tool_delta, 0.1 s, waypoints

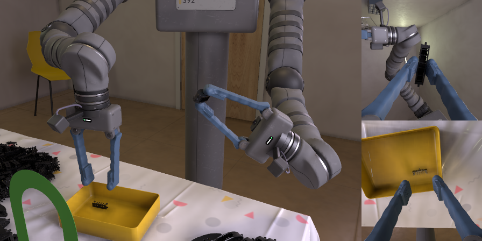R -170 370 633, 0 100 0, -95 0 31, 42. L 47 191 621, -85 -52 7, 52 -86 -3, 15. Camera 436, 0 35 94, 100 0 0

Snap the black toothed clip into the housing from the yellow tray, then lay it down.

R500500499501500500500 L495505498498498509485
